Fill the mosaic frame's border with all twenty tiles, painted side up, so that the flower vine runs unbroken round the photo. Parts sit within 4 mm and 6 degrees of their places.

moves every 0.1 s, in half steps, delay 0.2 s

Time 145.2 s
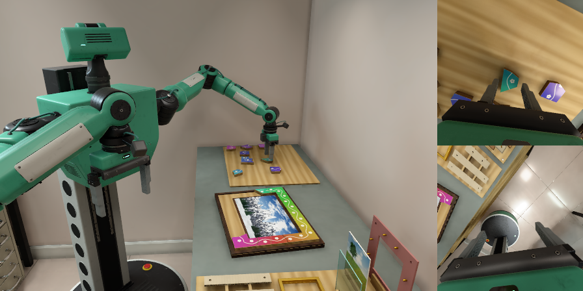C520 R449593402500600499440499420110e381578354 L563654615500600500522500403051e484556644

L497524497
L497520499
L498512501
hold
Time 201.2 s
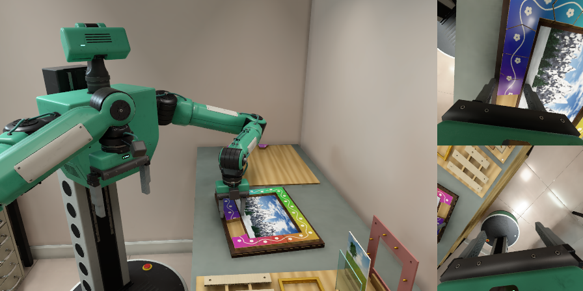C520 R449593402500600499440499420110e381578354 L511655488500600500599500515063e537601578

L513468557500460500500
L519476577500446500500
L525484591500436500500
L526492600500430500500
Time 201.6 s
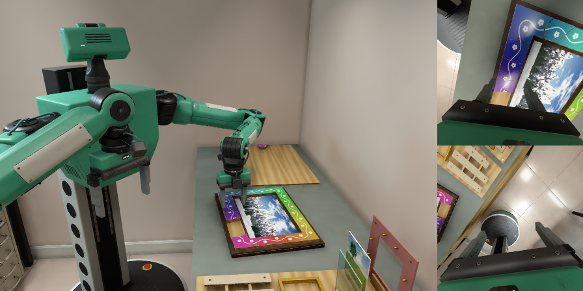C520 R449593402500600499440499420110e381578354 L514648497500600500594500535063e534596590

L525496602500430500500
L525498602500430500500
L527498601502430499500
L527498601502428499500
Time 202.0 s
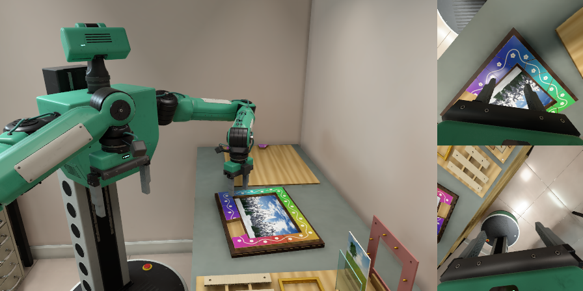C520 R449593402500600499440499420110e381578354 L519647517500600499566501575063e523588613

L527498601500428500500
L525498602500430500500
L525498602502430499500
L526498600502430499500
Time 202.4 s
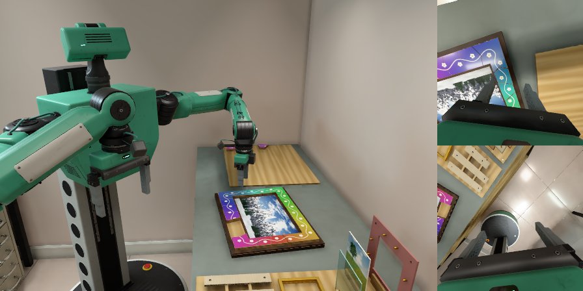C520 R449593402500600499440499420110e381578354 L526647538499600499519501598063e508576631

L526498600500428500500e425452549
L527498601500428500500
L525498602502430499500
L525498600502430499500
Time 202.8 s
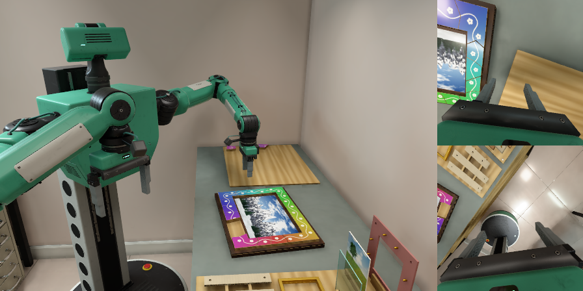C520 R449593402500600499440499420110e381577354 L531647559499600499468500595063e492565641

L525498600502430499500
L526498600502430499500
L525498600500430500500
L526498600500428500500e461482510
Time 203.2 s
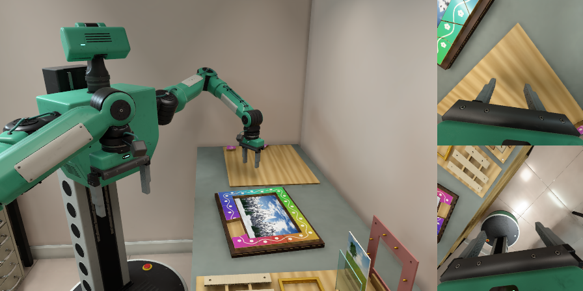C520 R449593402500600499440499420110e381577354 L537647580500600500426500567063e479557646

L527496601502428499500e463490511
L526498600502430499500
L525496600501430497500
L525498600502430499500
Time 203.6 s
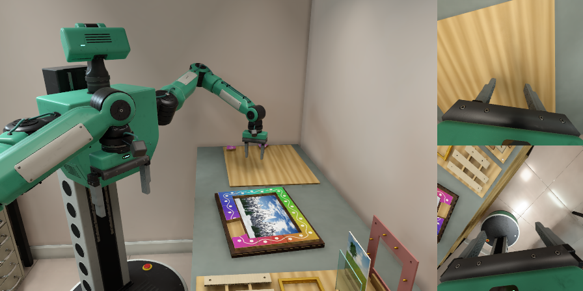C520 R449593402500600499440499420110e381577354 L543647601499600500402500522063e472554648

L525498600502430499500
L525498600500430500500
L525498600500430500500
L526496600502430499500e504510500
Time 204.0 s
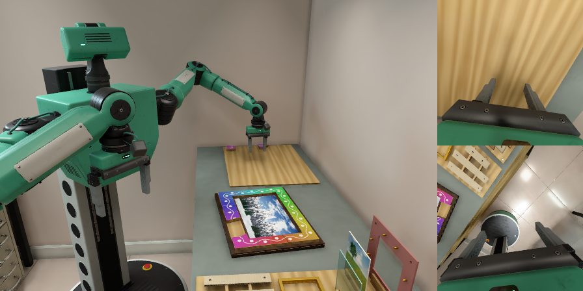C520 R449593402500600499440499420110e381578354 L549647622500600500404500471063e469552648

L526498600502428499500
L526500600501428497500
L525504600502430499500
L522510595502434499500
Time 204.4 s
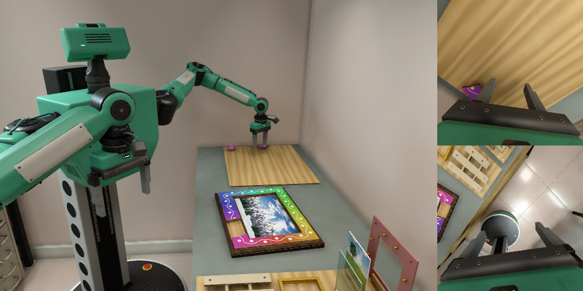C520 R449593402500600499440499420110e381578354 L555647642500600500431499427063e471554648

L522516584500440500500
L517520567502454499500
L510526544502468499500
L503522523502482499500
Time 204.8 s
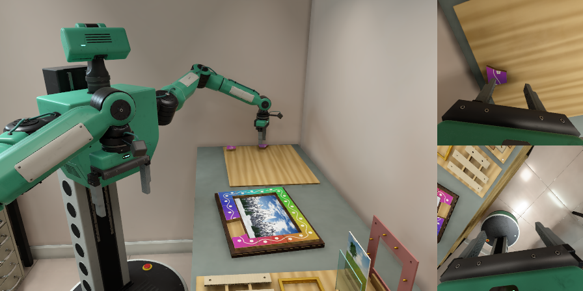C520 R449593402500600499440499420110e381578354 L560650661499600499471499404063e477557647

hold
hold
L497496499
hold
